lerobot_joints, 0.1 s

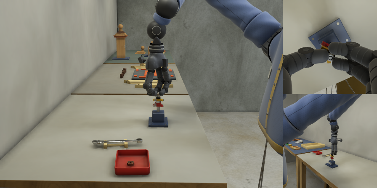R joints 132 27 -119 126 -62 25 -56, 588 -75 120, 0 0 -100, -47 -88 0, 2, tips 0 -13 158, 15 7 158, -15 15 161. Torso joints 562. Base. Camera 447 1230 440, 15 -96 -23, -99 -15 -1
{"j1.pos": 132.2, "j2.pos": 26.8, "j3.pos": -119.4, "j4.pos": 126.4, "j5.pos": -61.6, "j6.pos": 25.1, "j7.pos": -55.8, "grip.pos": 1, "thumb_x.pos": 0.0, "thumb_y.pos": -13.2, "thumb_z.pos": 158.1, "index_x.pos": 15.2, "index_y.pos": 7.0, "index_z.pos": 158.2, "middle_x.pos": -15.2, "middle_y.pos": 15.0, "middle_z.pos": 160.8, "t1.pos": 562.3, "forward.pos": 0.0, "left.pos": 0.0, "turn_left.pos": 0.0}

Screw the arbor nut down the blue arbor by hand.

{"j1.pos": 131.2, "j2.pos": 27.4, "j3.pos": -118.0, "j4.pos": 126.8, "j5.pos": -63.1, "j6.pos": 24.3, "j7.pos": -31.6, "grip.pos": 0, "thumb_x.pos": 0.0, "thumb_y.pos": -10.1, "thumb_z.pos": 156.2, "index_x.pos": 15.2, "index_y.pos": 7.6, "index_z.pos": 158.3, "middle_x.pos": -15.2, "middle_y.pos": 8.5, "middle_z.pos": 157.9, "t1.pos": 562.4, "forward.pos": 0.0, "left.pos": 0.1, "turn_left.pos": 0.0}
